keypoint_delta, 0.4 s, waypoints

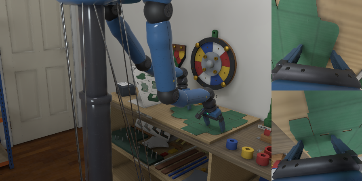R 444 647 1473, 33 91 25, -61 0 80, 94. L 315 641 1783, 7 99 -8, -61 11 79, 94. Base. Camera 685, 0 29 96, 100 0 0

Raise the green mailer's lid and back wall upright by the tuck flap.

R500513500502500496496500503 L509467492500500499500501499 B500501500
